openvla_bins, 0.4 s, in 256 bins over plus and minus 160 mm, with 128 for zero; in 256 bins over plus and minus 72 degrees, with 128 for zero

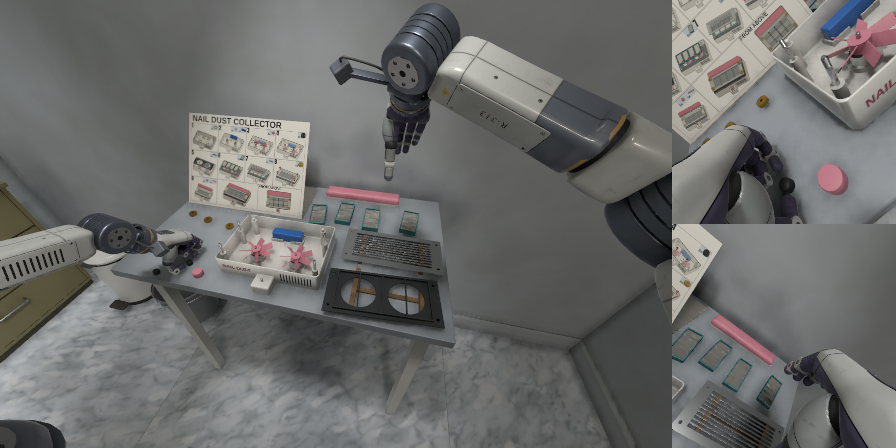R 111 -128 520, 0 76 65, 23 -63 74, 96, tips 15 -12 123, 21 106 124, 4 106 125, -13 107 122, -28 104 102. L -400 107 706, 0 76 65, -35 61 -71, 15, tips 18 -25 106, 17 -68 107, 6 -44 74, -10 -40 66, -22 -39 60. Base. Head 13 40. Camera 540, 0 -76 -65

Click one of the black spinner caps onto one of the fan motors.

128 128 128 128 128 128 255 128 128 128 128 128 128 128 128 128 128 128 128 128 128 128 128 128 129 128 128 128 23 128 124 128 128 131 128 128 128 128 128 128 128 128 128 128 128 128 128 128 128
